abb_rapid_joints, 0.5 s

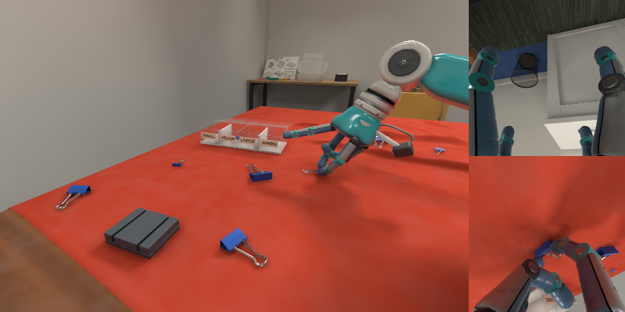R joints -18 55 27 118 77 -81 -30, 334 -491 759, 38 27 -88, 72 51 47, 64, tips 0 23 83, 15 0 125, 0 100 105, -15 0 125. L joints 67 70 -46 121 74 -94 24, 475 286 904, 36 4 -93, -73 63 -26, 126, tips 0 73 123, 73 0 123, 0 -73 123, -73 0 123. Torso joints 325. Base. Head -43 22. Camera 146 -63 952, 68 -63 -37, -68 -73 0
T_ROB_R: MoveAbsJ [-17.7,55.0,27.4,118.0,76.8,-81.4,-30.2], vmax, fine, tool0;
T_ROB_R: g_MoveTo 64.2;
T_ROB_R: Set_thumb [0.0,22.7,83.0];
T_ROB_R: Set_index [14.9,0.0,124.6];
T_ROB_R: Set_middle [0.0,100.3,104.5];
T_ROB_R: Set_ring [-14.6,0.0,124.7];
T_ROB_L: MoveAbsJ [66.9,69.9,-45.9,121.4,74.0,-93.9,24.3], vmax, fine, tool0;
T_ROB_L: g_MoveTo 126.1;
T_ROB_L: Set_thumb [0.0,72.7,123.1];
T_ROB_L: Set_index [72.8,0.0,123.1];
T_ROB_L: Set_middle [0.0,-72.8,123.1];
T_ROB_L: Set_ring [-72.8,0.0,123.1];
Set_torso [325.2];
Set_base [0.0,0.0,0.0];
Set_head [-42.9,21.8];

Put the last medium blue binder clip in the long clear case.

T_ROB_R: MoveAbsJ [-17.7,55.1,27.4,118.0,76.8,-81.5,-30.2], vmax, fine, tool0;
T_ROB_R: g_MoveTo 63.4;
T_ROB_R: Set_thumb [0.0,23.7,84.0];
T_ROB_R: Set_index [-0.7,0.0,117.8];
T_ROB_R: Set_middle [0.0,99.8,105.0];
T_ROB_R: Set_ring [-5.5,0.0,121.3];
T_ROB_L: MoveAbsJ [67.0,69.8,-45.9,121.4,74.0,-94.0,24.4], vmax, fine, tool0;
